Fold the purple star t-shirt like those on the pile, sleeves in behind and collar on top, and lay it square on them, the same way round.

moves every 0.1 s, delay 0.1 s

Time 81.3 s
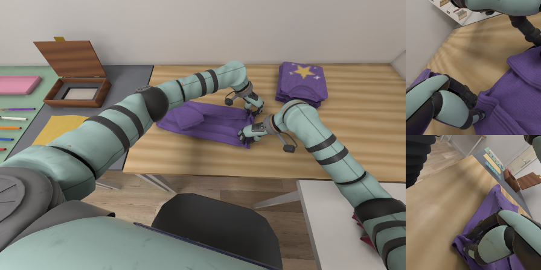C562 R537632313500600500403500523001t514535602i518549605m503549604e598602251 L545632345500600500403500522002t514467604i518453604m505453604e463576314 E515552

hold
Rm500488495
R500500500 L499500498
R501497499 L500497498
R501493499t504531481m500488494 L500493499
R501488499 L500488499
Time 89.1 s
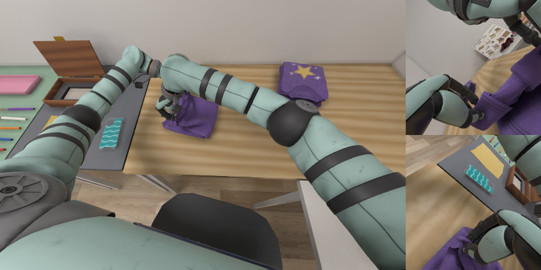C562 R468613329524597494406525522001t514535603i518548605m504548605e541565289 L476614361548587489415549520000t514466604i518452605m500454605e414584305 E515552

R494512501e485496497 L493512500500500498500
R495511500e486498497 L495511500
R496508500501500499500e487499496 L496509500500500499500
R497505499 L497506499e510504501
R499502499 L498504499e510505501
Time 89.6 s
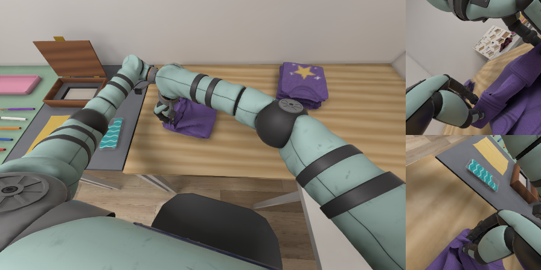C562 R465621330526596494406527522001t514535603i518548605m504548605e535563287 L473621362551585488417552520000t514466604i518452605m500454605e417587304 E515552

R500500498 L499501499500500500500
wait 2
L501498498
hold
R502498498
hold
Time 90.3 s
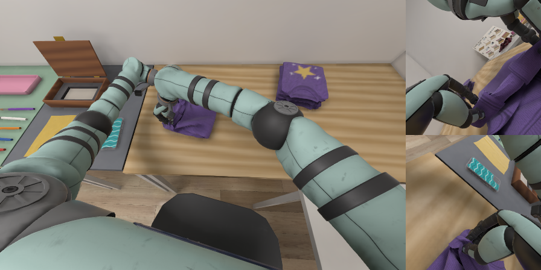C562 R464622330526596494406527522001t514535603i518548605m504548605e533563287 L472623362551585488417553520000t514466604i518452605m500454605e419589304 E515552

hold
hold
R501499497t503529484i499479489m500490495 L501499499500500501500t504468481i498522488m504511494
R502500497500500501500t501514493i499490495m499497497e501498501 L501499499500500502500t501483492i499511495m503503497
R502500498500500502500t499496500i500503499m499505500e502497501 L501499498501500503500t499503499i499497499m501494500
R502500498500501502500t499488502i501507501m499508501e501499501 L502500498501499503500t498511500i500493500m499491500
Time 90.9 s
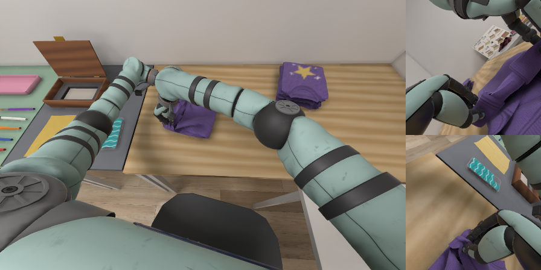C562 R464622329526596494406527522001t514535603i517548605m504548605e535563287 L472623363550586488417552520001t514466604i518452605m504453605e420588304 E515552

R501501498500501502500t499487502i501508501m500508501e501500501 L502500498501499503500t498512500i500492500m500492500
R501501498i501505501m500504501e501500501 L502500498501500503500t499510500
R502501498501500501500t500497500m500501500e501499501 Lt500503500i500498500m500499500
R502500498501500502500e502498501 L501499499500500502500
R501499498 Lt500497500
